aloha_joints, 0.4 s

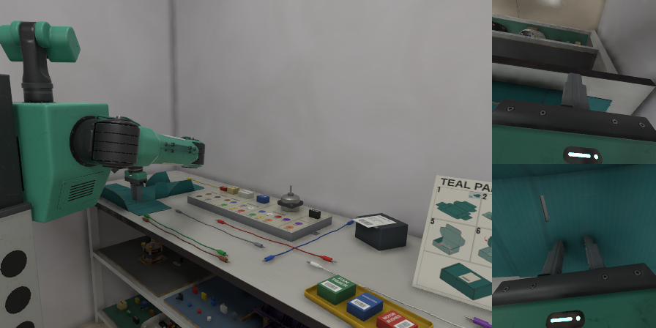R joints 78 -1 -92 75 78 -85 95, 573 128 795, 1 0 -100, 33 95 0, 33. L joints 81 76 -93 112 82 -73 14, 522 423 835, 13 -5 -99, 39 92 0, 0. Torso joints 563. Base. Camera -639 -919 1254, 90 39 -19, 40 -92 1
[1.421, 1.320, -1.616, 1.947, 1.427, -1.271, 0.241, 0.00, 1.356, -0.009, -1.598, 1.307, 1.357, -1.488, 1.660, 0.30, 0.563, 0.000, 0.000, 0.000]

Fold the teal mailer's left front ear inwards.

[1.333, 1.284, -1.615, 1.895, 1.335, -1.027, 0.258, 0.00, 1.345, -0.009, -1.607, 1.303, 1.351, -1.478, 1.653, 0.30, 0.563, 0.000, 0.000, 0.001]
